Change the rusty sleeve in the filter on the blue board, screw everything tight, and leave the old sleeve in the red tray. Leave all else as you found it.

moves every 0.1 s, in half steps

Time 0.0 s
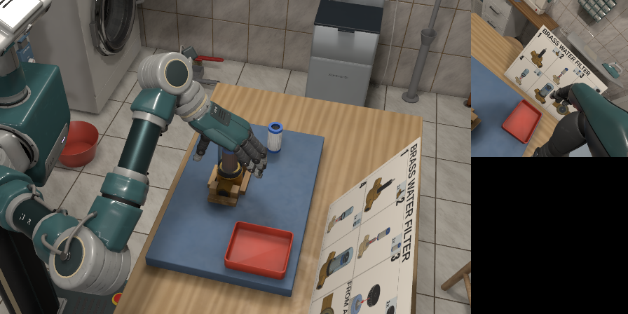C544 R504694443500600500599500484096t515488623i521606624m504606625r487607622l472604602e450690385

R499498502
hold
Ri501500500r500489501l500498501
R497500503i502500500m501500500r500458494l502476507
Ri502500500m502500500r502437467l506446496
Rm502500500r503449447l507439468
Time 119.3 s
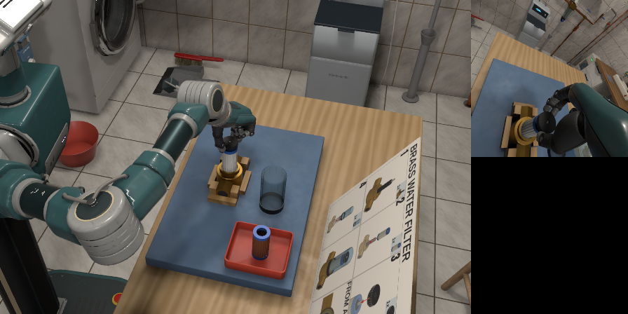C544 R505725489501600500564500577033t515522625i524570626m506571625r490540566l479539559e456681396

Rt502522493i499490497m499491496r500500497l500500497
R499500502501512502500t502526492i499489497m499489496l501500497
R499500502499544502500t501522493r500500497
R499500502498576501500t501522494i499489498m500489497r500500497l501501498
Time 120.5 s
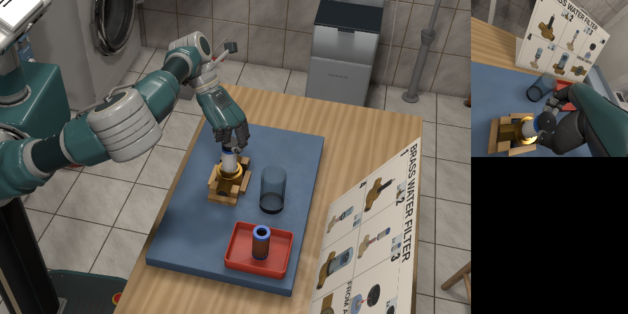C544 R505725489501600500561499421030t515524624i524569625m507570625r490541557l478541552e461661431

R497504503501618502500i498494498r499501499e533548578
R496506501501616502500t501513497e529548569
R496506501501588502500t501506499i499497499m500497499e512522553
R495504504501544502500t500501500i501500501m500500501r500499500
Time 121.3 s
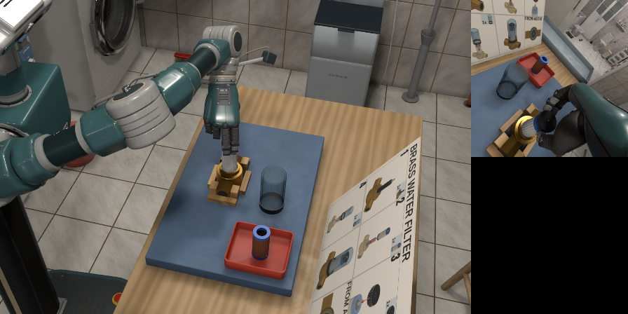C544 R505725489500600499509499400035t515522624i524572626m507572625r490540557l478541551e465667445

R498498501502394499500t500494500i500508500m500506500r500500503l500499501e482470439
R498496501502386499500r500499504l501498505e472462427
R496498499500384500500i499504500r500500507l500499504
R498498501500384500500l500499503
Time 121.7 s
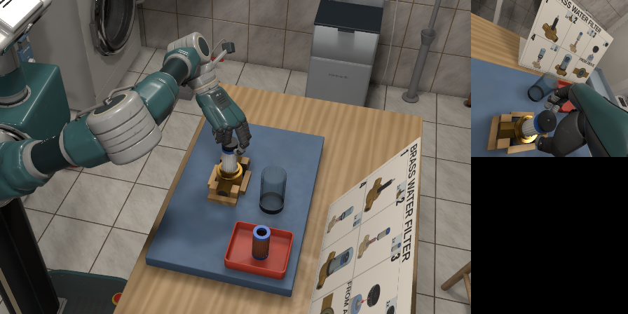C544 R504725489500600499579500439047t515516624i524579626m507578625r490540562l478540555e461661430

R500498500500384500500i500499500r500500502l500500502
R499498502502384499500r500500502
R499498502502386499500r500500502l501500502e479542396
R498500501502388499500
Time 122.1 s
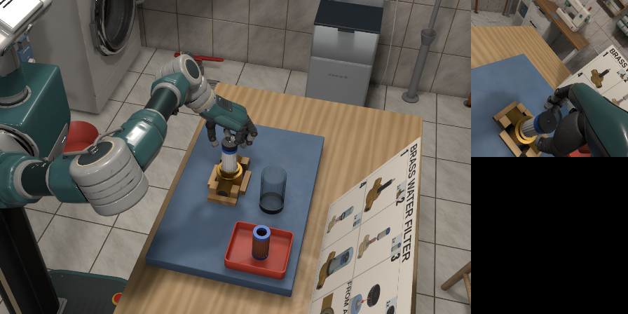C544 R505725489500600499599500517047t515516624i524578626m507578625r490540565l479539557e457667409

R498500501502394499500t500505500i500494500m500495500l501499503
R501500502502402499500r500500501
R502498501502412499500t500505500i500494500m500495500l500500501
R501498502502444499500t500504500i500494500m500495500
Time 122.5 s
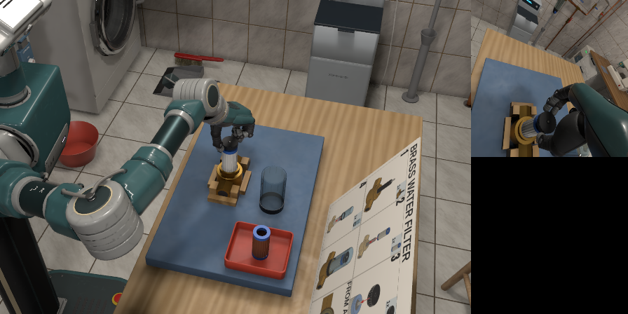C544 R505725489501600499567500575036t515521624i524571626m507572625r490540566l479539559e455679397

R501500502t500504500m500495500
Rt500504500
Rt500506499i499496499m499498499r500500499
R499500502501506502500t501517495i498491497m499493497r500500497l500500498
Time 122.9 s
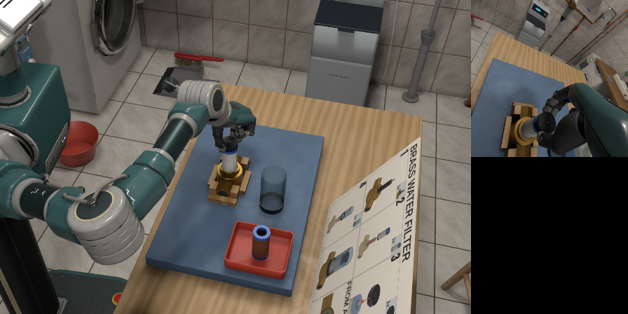C544 R505725489501600500564500577031t515523625i524568626m506570625r490540566l479539559e456681396

R499502502501538502500t502523493i498488496m499490496l501500497
R497502503498572501500t502519495i499490497m500491497r500500497
R497500503498592501500t502519495i499489497m500491497r500500497l501501497e498434542
R497502503500600500500r500500497
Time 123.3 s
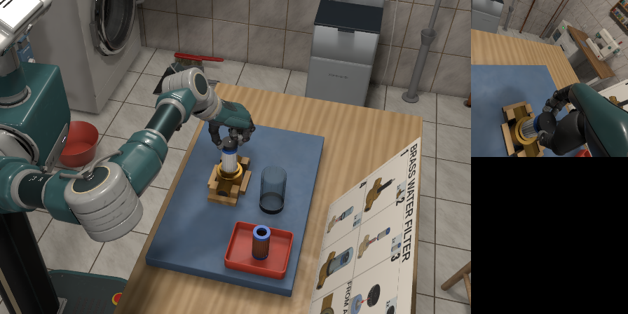C544 R505725489500600500594501535029t515524624i524567625m506569625r490540562l479540555e455672401

R497502503500606500500r500500497l500500498
R497502503498610501500t502518496i498490498r500500497l500500498
R497504503498612501500t502517496m500491498l500500498
R497504503498612501500r500501497l500501498e519472607
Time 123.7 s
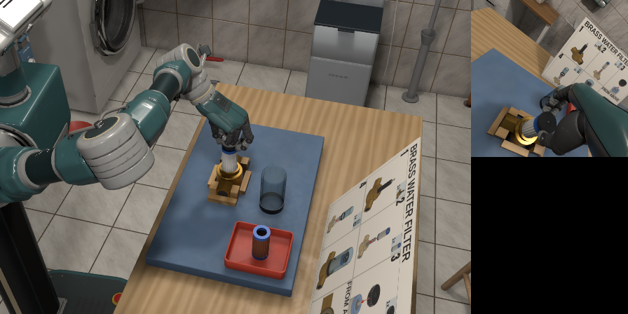C544 R505725489501600500591500459029t514524624i524567625m506569625r490540559l479540553e459663418

R496504501499612502500t502516496i498491498m500492498l500501498
R497504503499612502500t502514497m500493498
R495504504499612502500t502512497i499492498r500501499l500501499e529534583
R495504504499612502500i499493498m500494498e535556569
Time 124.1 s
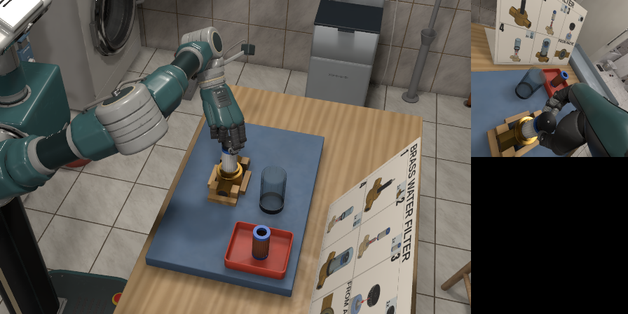C544 R505725489501600500534500406029t515524624i524567626m507569625r490541557l478541551e463663438

R495506504501612502500t502511498r500502499e518532568
R495506504501612502500t502511498e497498574
R495504504501588502500t501506499i499497500m500498500r500501500e489486560
R495504506501546502500t500501500i500500501m500500501r500499500
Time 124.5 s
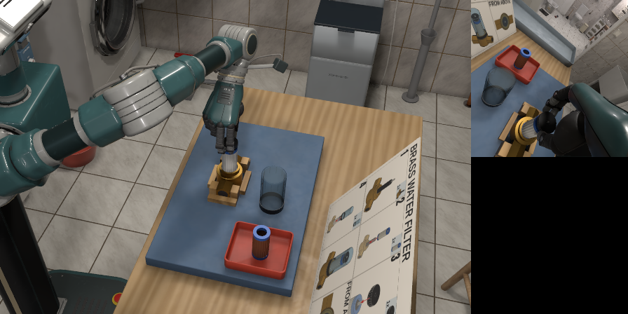C544 R505725489501600499467499406030t515523624i524568626m507569625r490542556l478542551e463665451

Rt499499500i500501500m500501500
R497504503t500498500i500501500m500501500r500499500
R497502503501474502500t500498500i500502500m500502500e504506486
R497500503501432502500t500497500i500502500m500503500e512516457
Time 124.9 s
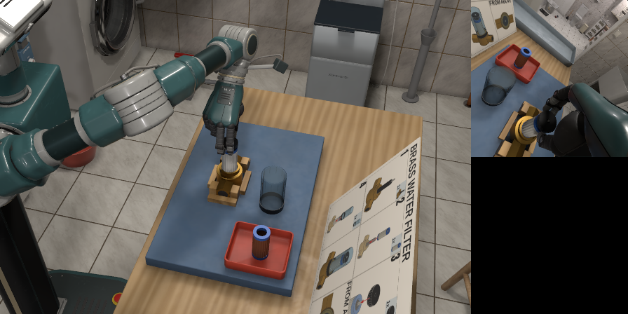C544 R505725489500600499477499403035t515521624i524571626m507572625r490541556l478542551e464665451

R496498501501400502500t500494500i500509499m500508500r500498502l500499503e514520433
R498498501502390499500t500495500i499509499m500506500r500499506
R498498501501390498500i499506499m500503500r500500505l501498506e475460437
R496498501499390498500i500501500r500500504
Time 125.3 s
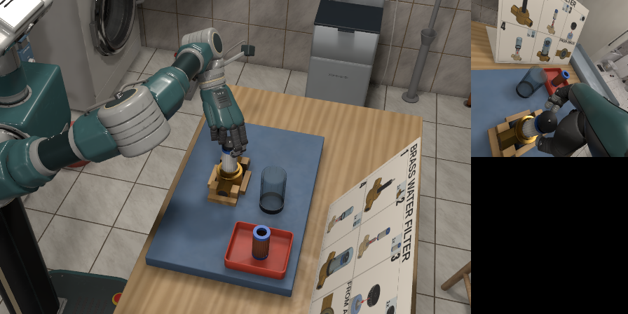C544 R505725489500600500552500415048t515516624i524580625m507578625r491540561l479540556e463664437

R496496501498390501500i500498500l500500503e474476418
R498498501501390502500r500500502l500500502
R500498500500390500500r500500502l500500502
R498500501502390499500
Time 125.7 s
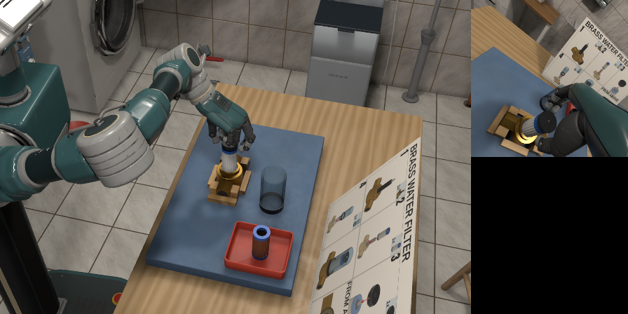C544 R505725489500600499598500478047t515516624i524578625m507578625r491540564l478539559e458662419

R498498501502390499500r499500502
R498500501502392499500
R501500502500396500500t500505500i500495500m500495500e487556427
R501500502500404500500t500510500i500490500r500500501
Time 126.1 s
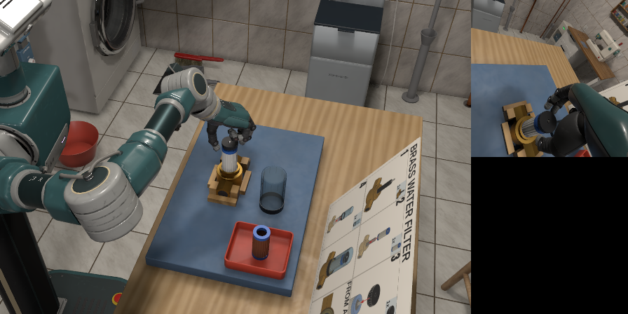C544 R504725489500600498585500552042t515518624i524575625m507575625r490540565l478539559e455672401

R501498502502414501500t500505500i500495500m500495500
R501500502502446501500t500504500i500495500m500495500
R501500502502478501500t500499500i500500501m500499500
Rt501513497i499493499m499494498r500501499l501500499
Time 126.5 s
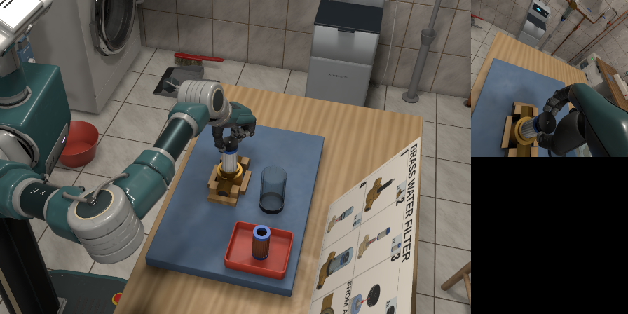C544 R505725489500600500563500577034t515522624i524570626m507571625r490540566l478539559e456680396

R499500502t502526493i499488497m499490496r500500497l501500497
R499500502500508500500t502528491i498486496m499488495
R499500502500538500500t502525492i499488496m500490496r500500497
R499502502498570501500i498487496m500488496r500500497l500500498
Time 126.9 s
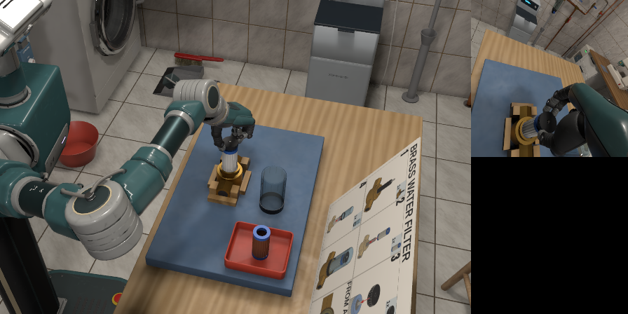C544 R504725489500600500576500565029t515525624i524568625m506569624r490540563l479540556e455678397

R499502502498592501500t502522494i499488497m500489497l500500498
R499502502500604500500t502520494i498489497m500490497r500500497l500501498e507434565
R499502502500610500500t501519495r500501497l501501498
R499504502500614500500t501516496i499491498m500492498l500501498
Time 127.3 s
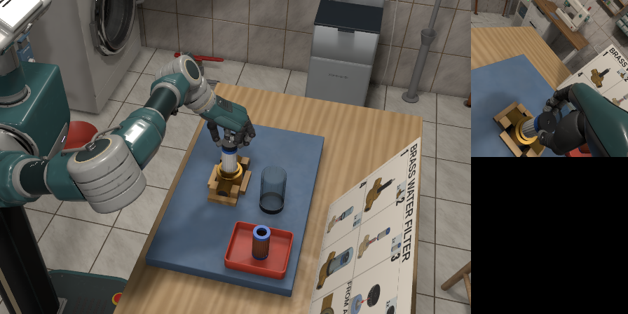C544 R505725489500600500600500496029t515525624i524568625m507570625r490540559l479541554e456666409

R499504502498616501500t501515496i499492498r500501497l500501498
R496504501498616501500t502514497m499493498l500501498
R496504501498616501500t502513497i499493498r500501498e517490608
R496504501501616502500
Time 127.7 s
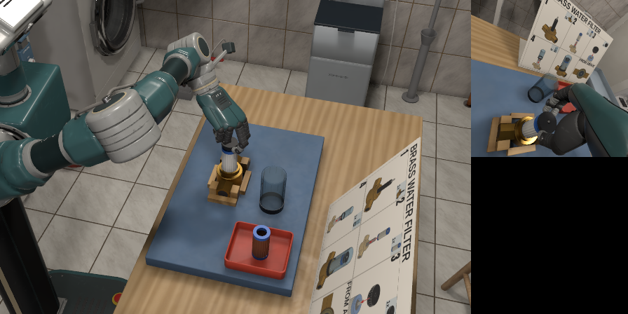C544 R505725489501600500564499423029t515524624i524568625m506570625r490541557l478542551e460660430

R497504503501616502500t501515496r499502499e532542580
R496506501501616502500t501516496i498491498m500492498
R496506501501596502500t501509498i499495499m500496499r500501500e516530556
R494504502501554502500t500501500i500499500m500499500r501499500
